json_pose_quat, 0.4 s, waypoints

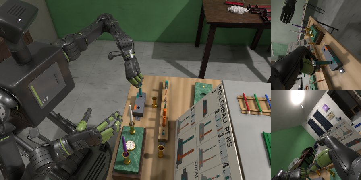R 426 -77 289, -1 100 0, 97 1 24, 96, tips 15 -12 123, 21 106 124, 4 106 125, -13 107 122, -28 104 102. L 402 263 117, 51 11 -85, -26 96 -3, 3, tips 15 -33 124, 16 -58 126, 6 -44 69, -10 -40 62, -21 -40 56. Camera 726 -404 801, -34 64 -69, 91 42 -5
{"right": {"position": [0.426, -0.077, 0.289], "rotation": [0.440, -0.431, -0.560, -0.554], "gripper": 0.096, "thumb": [0.015, -0.012, 0.123], "index": [0.021, 0.106, 0.124], "middle": [0.004, 0.106, 0.125], "ring": [-0.013, 0.107, 0.122], "little": [-0.028, 0.104, 0.102]}, "left": {"position": [0.402, 0.263, 0.117], "rotation": [0.268, -0.132, 0.954, 0.023], "gripper": 0.003, "thumb": [0.015, -0.033, 0.124], "index": [0.016, -0.058, 0.126], "middle": [0.006, -0.044, 0.069], "ring": [-0.010, -0.040, 0.062], "little": [-0.021, -0.040, 0.056]}}

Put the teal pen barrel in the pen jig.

{"right": {"position": [0.426, -0.076, 0.289]}, "left": {"position": [0.403, 0.263, 0.110], "rotation": [0.271, -0.134, 0.953, 0.017], "gripper": 0.000, "thumb": [0.016, -0.038, 0.123], "index": [0.017, -0.053, 0.125], "middle": [0.006, -0.044, 0.070], "ring": [-0.010, -0.040, 0.063], "little": [-0.021, -0.039, 0.057]}}
